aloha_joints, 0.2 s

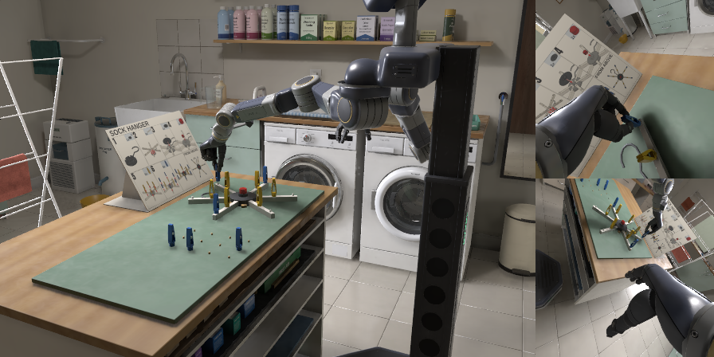R joints 107 43 -50 111 86 -116 -53, 270 -402 172, 0 0 -100, 71 71 0, 96, tips 15 -12 123, 21 106 124, 4 106 125, -13 107 122, -28 104 102. L joints -40 88 114 38 -87 -42 -37, 683 -66 98, 0 0 -100, -88 48 0, 3, tips 15 -33 124, 16 -58 125, 7 -45 64, -10 -42 57, -22 -41 52. Torso joints 614. Base. Camera -252 1441 603, 42 -86 -30, -90 -43 -1
[-0.690, 1.542, 1.990, 0.655, -1.512, -0.728, -0.640, 0.03, 0.015, -0.033, 0.124, 0.016, -0.058, 0.125, 0.007, -0.045, 0.064, -0.010, -0.042, 0.057, -0.022, -0.041, 0.052, 1.859, 0.755, -0.869, 1.942, 1.502, -2.019, -0.922, 1.00, 0.015, -0.012, 0.123, 0.021, 0.106, 0.124, 0.004, 0.106, 0.125, -0.013, 0.107, 0.122, -0.028, 0.104, 0.102, 0.614, 0.000, 0.000, 0.000]

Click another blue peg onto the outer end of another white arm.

[-0.697, 1.541, 1.988, 0.665, -1.512, -0.724, -0.633, 0.00, 0.016, -0.039, 0.122, 0.017, -0.052, 0.123, 0.007, -0.045, 0.064, -0.011, -0.042, 0.057, -0.021, -0.040, 0.052, 1.859, 0.755, -0.869, 1.942, 1.502, -2.019, -0.922, 1.00, 0.015, -0.012, 0.123, 0.021, 0.106, 0.124, 0.004, 0.106, 0.125, -0.013, 0.107, 0.122, -0.028, 0.104, 0.102, 0.614, 0.000, 0.000, 0.000]
